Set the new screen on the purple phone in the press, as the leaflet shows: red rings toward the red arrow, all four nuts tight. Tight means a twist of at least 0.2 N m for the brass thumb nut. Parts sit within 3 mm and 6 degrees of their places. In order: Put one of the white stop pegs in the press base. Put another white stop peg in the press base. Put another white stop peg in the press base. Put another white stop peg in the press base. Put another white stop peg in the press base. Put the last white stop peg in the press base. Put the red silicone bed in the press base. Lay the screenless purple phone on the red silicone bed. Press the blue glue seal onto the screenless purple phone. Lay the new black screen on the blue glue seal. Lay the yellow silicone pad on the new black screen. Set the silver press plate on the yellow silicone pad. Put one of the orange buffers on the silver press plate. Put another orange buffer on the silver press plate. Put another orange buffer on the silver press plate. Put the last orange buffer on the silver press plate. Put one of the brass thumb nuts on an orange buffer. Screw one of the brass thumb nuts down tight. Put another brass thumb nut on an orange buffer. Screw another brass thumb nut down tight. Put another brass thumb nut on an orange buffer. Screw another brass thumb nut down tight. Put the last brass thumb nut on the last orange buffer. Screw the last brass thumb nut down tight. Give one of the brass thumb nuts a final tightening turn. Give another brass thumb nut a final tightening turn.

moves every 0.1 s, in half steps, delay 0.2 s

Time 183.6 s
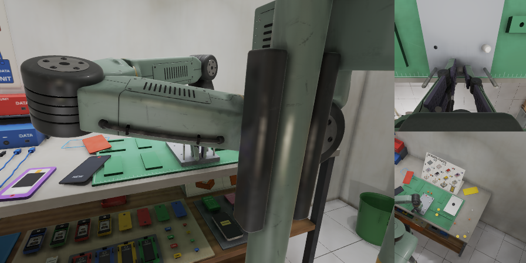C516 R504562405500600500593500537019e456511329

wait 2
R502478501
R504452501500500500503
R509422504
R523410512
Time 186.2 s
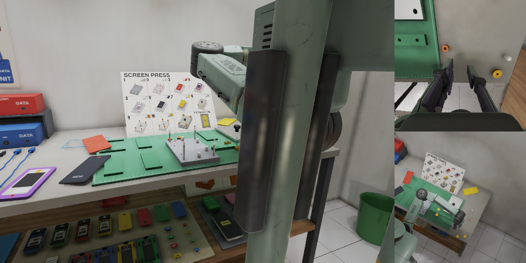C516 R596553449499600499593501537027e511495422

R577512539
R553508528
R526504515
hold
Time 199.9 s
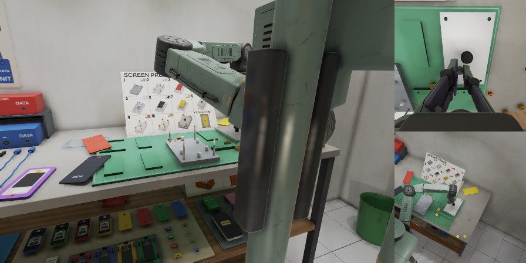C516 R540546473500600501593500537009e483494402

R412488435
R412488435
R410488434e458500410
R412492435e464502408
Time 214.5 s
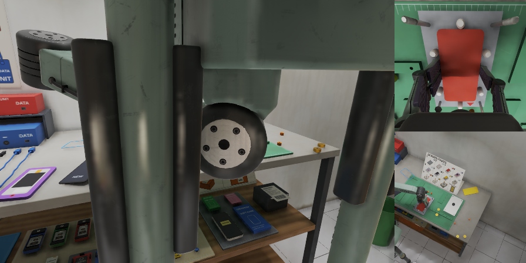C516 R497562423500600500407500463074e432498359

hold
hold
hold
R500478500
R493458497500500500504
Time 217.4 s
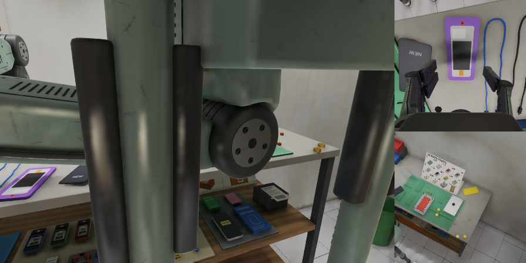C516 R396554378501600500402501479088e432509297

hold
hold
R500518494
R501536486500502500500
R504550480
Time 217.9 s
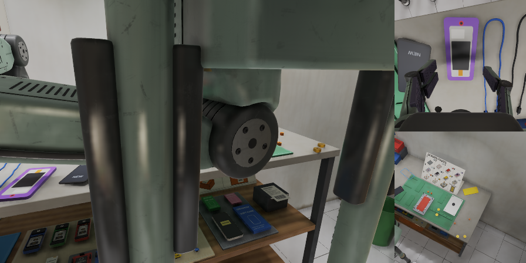C516 R395554378500600499402500478088e432509297

R503550482
R502544490
R501536496
R500520500
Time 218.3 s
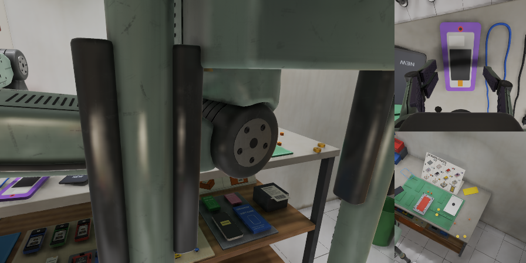C516 R396563374500600499402500479088e433514293

hold
hold
R500498500500500500481
hold
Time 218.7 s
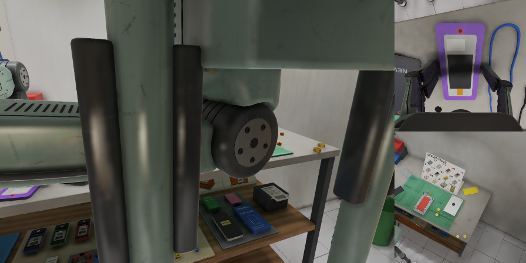C516 R396568374500600499402500479088e433516292

R500500500
hold
hold
hold
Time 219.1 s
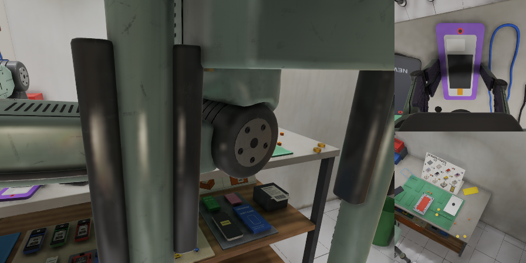C516 R396568374500600499402500479074e433516292

hold
R500500500500500500493
R500500500500500500504
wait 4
R509482504500508500500
R522466511500520500500
R550462526500542500500
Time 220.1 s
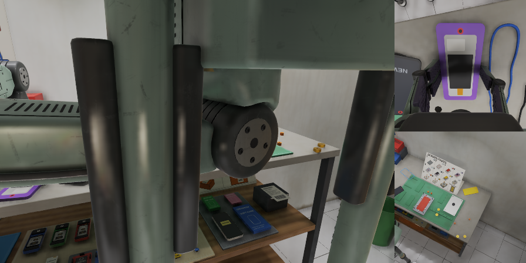C516 R396568374500600499402500480074e433516292

R577468539500566500500
R593472548500580500500
R597472549500582500500e492480525
R597474549501582498500e493468527
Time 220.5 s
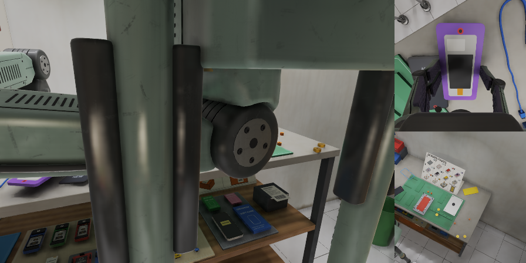C516 R408561380499600500401499516074e433513294

R597476549501582498500e490474537
R598474550499584497500
R597476549499582497500
R597476549500582500500e486482557
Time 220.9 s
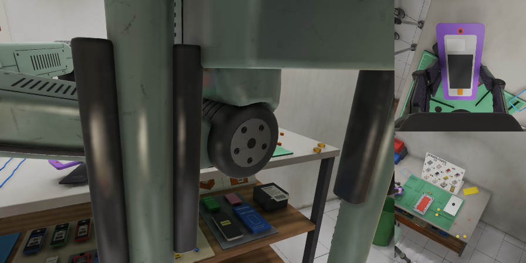C516 R428556390499600500427499569074e431508299

R597474549500582500500e491464559
R598472550501584498500e492466568
R597474549501582498500
R595476549501580498500
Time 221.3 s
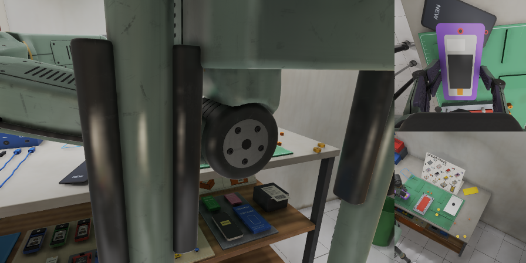C516 R449550400499600500479500598074e428504312

R595476549500582500500
R594480551500582500500
R597484549501582498500
R598492550501582498500
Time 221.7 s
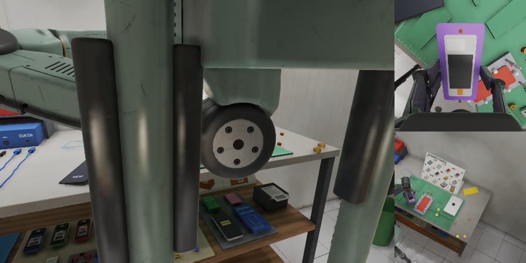C516 R469545410499600500538500592074e427501330

R597500549501580498500
R588522544500574500500
R568542534500558500500
R537550519501534498500
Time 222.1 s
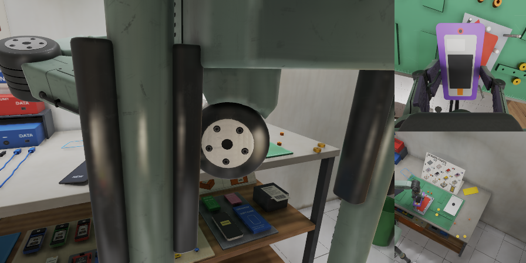C516 R489544421500600500583500555074e429502353

R512542507
R500526500
hold
R500500500
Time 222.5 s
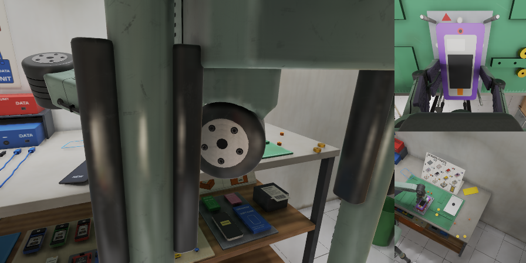C516 R496554424500600500593500536074e431508363

hold
R500502500
R500510500
R503522499499500502500
R503524499
R500522500
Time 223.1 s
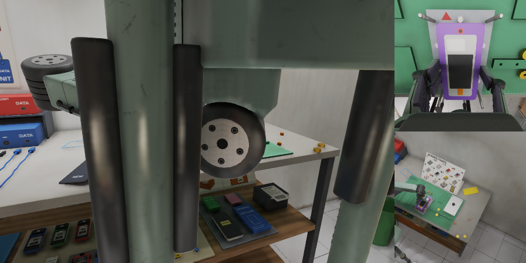C516 R496555424500600500593500537074e431509363

R500518500
R500516500
R500510500
hold
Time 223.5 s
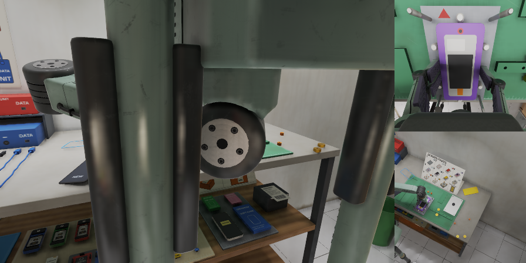C516 R496560424500600500593500537074e430511364

hold
R500500500500500500514
R500500500500500500510
hold
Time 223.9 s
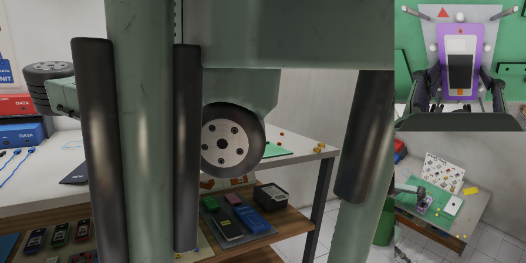C516 R496561424499600500593500537074e430511364

hold
hold
hold
hold
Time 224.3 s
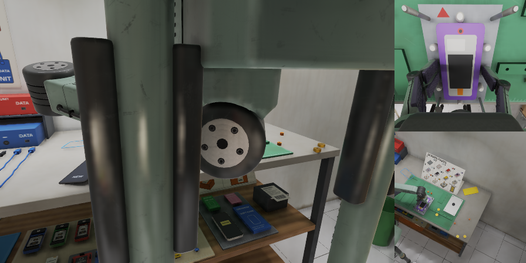C516 R496561424499600500593500537084e430512364

hold
R496480500500498500504
R486460503500494500500
R453450509499482497500
R422454518499470497500e490474455
R403456521500462496500e494448439
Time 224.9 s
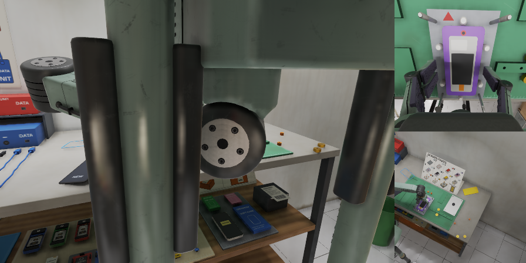C516 R494556425500600500592500540088e430510363

R399458522499460497500e496452445
R397468521501460498500e497474458
R393482524501458498500
R392498523501458498500
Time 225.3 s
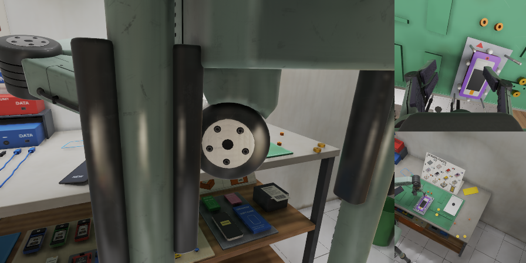C516 R474547429502600500578498563088e429502352

R393508524501458498500
R392514523503458499500
R393516524503458499500
R389516524503456499500
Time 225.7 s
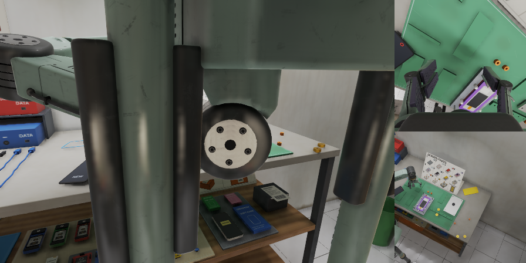C516 R452546434505600501555496583088e428502347

R393514526503458497500
R391516525503458499500
R393516526503458499500
R393516526504456500500
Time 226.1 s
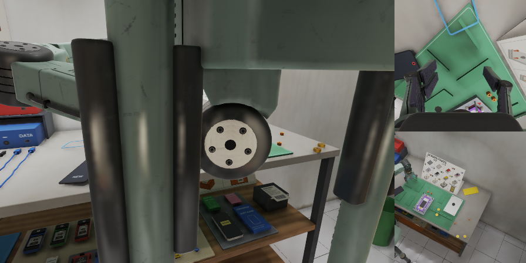C516 R429549439507600505527494596088e427504347

R395514525504458501500
R419512519504468501500
R447508515502478501500
R473504509
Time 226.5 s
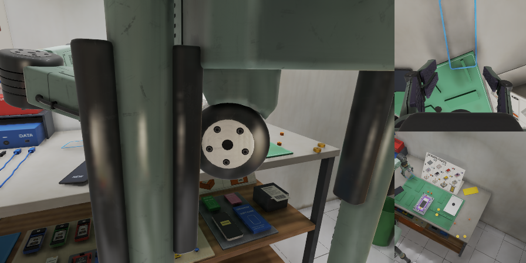C516 R407552444506600508497492600088e428506353

hold
R500502500501500503500
hold
hold
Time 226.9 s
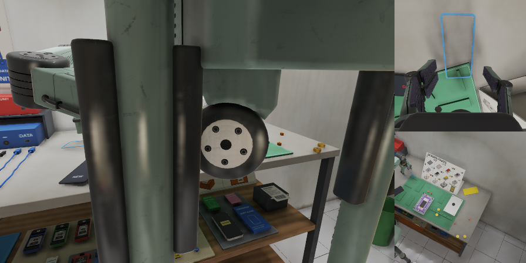C516 R402553445505599509490492599088e429507356

hold
hold
R501500503
hold
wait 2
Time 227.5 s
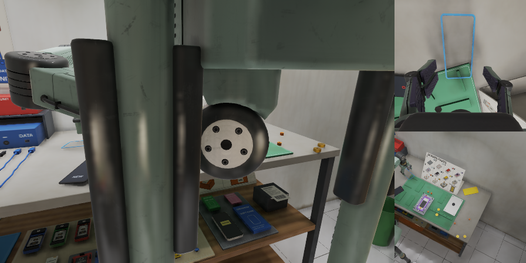C516 R402553445505599509490491599088e428507356

R492518499496500499500
R481536499491500496500
R477550499490500494500
R477552499490500494500
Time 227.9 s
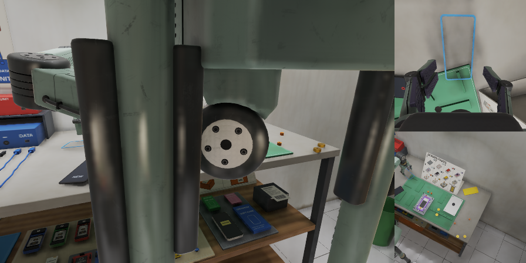C516 R401555445505600507490493599088e429508356

R484548498493500497500
R494536500
R498520499
hold
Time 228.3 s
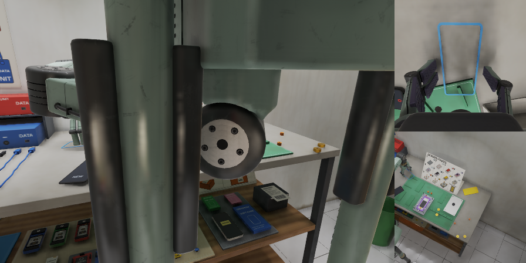C516 R397566445509600501490500600088e430513363

hold
R500498500500500500483
hold
R500500500
hold
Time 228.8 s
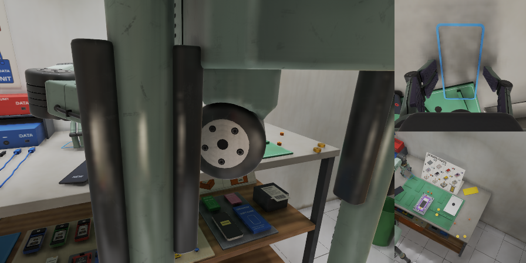C516 R397567445509600501490500600088e430514363

hold
hold
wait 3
R507480499500504500500
R521462496500508500500
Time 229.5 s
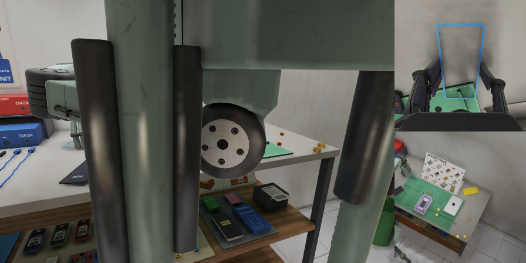C516 R397567445509600501490500600074e430514363

R554456489499520502500
R587466481499532504500
R606470478501540503500
R613470476499542502500
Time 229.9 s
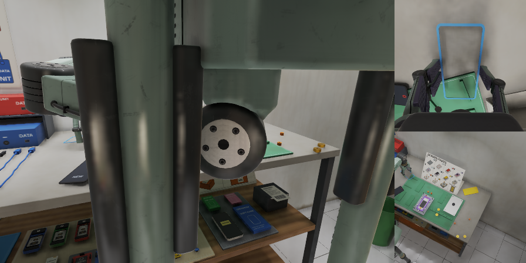C516 R402561444508600500497500600074e429511360

R610470477499542502500
R610472479500540500500
R610470477500540500500
R613470476500542500500
